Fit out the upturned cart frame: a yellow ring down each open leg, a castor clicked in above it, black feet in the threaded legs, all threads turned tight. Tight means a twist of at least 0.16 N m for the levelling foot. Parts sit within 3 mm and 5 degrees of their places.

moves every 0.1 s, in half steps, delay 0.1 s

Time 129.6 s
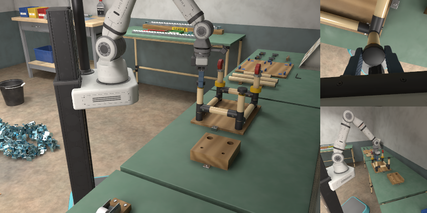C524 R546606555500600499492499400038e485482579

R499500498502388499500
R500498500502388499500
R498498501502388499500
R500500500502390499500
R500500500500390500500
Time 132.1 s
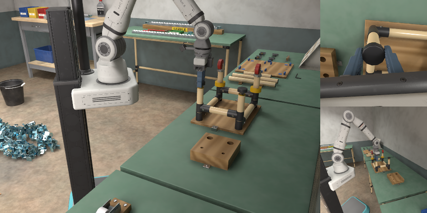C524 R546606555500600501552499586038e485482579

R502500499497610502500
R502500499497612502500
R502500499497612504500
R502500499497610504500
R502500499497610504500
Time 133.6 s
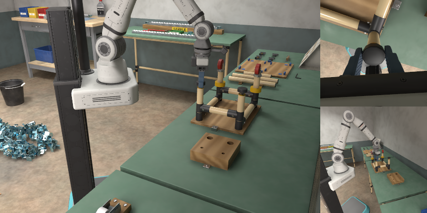C524 R546607555500600500487500401039e485482579

hold
R500498500500506500522
R500496500
R500494500
hold
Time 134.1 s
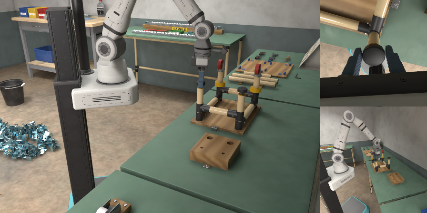C524 R547606555500600500483500401047e485482579

hold
hold
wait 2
R500486500
R502472499499500498500
R509452495497500495500
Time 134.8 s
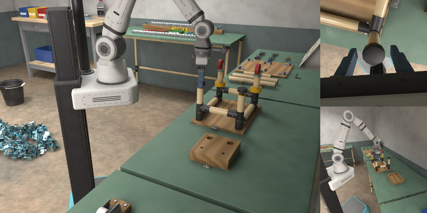C524 R546605555500600500482500402060e484482579

R517440493494500490500
R526442490491500480500
R532452487489500472500
R532462487487500468500
R532466487486500467500
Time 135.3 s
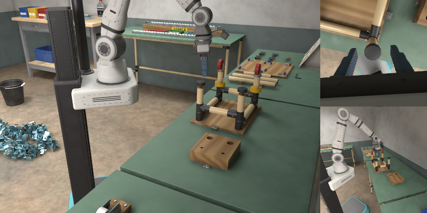C524 R551592553513599494481497402060e475477583

R530468488486500467500
R529468486486500467500
R531466485488500470500
R532464487491498475500
R528466489493498483500
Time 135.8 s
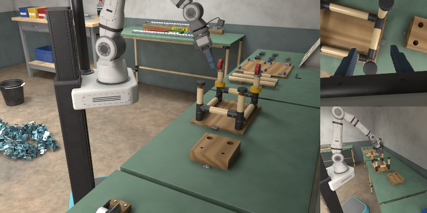C524 R560582550543589483480491403060e465474587

R522474490496500489500
R513484495
hold
hold
hold
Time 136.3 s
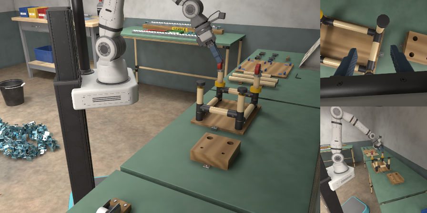C524 R564577548549585481479490403060e464474587

R500500500
hold
hold
hold
hold
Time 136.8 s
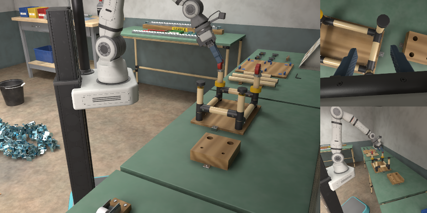C524 R564577548549585481479490403060e464474587

hold
hold
hold
hold
hold
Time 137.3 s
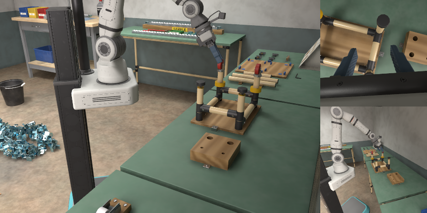C524 R564577548549585481479490403060e464474587

done
